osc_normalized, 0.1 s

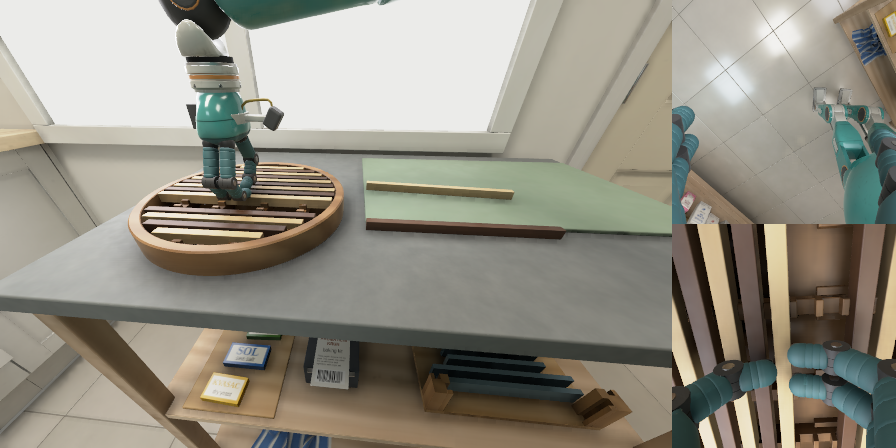R 515 -200 39, 0 0 -100, -63 78 0, 7, tips 0 -13 129, 12 11 131, -12 11 130. L 321 403 312, 0 -1 -100, 0 -100 1, 126, tips 0 75 145, 12 -74 147, -12 -74 147. Base. Head -46 33. Camera 170 -64 197, 59 -61 -54, -72 -70 0

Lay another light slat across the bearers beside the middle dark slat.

[-0.008, -0.008, 0.055, 0.000, 0.000, 0.000, 0.75, 0.000, -0.016, 0.000, 0.000, 0.019, 0.000, 0.000, 0.019, 0.000, 0.000, 0.000, 0.000, 0.000, 0.000, 0.000, -1.00, 0.000, 0.000, 0.000, 0.000, 0.000, 0.000, 0.000, 0.000, 0.000, 0.000, 0.000, 0.000, 0.000, 0.000]
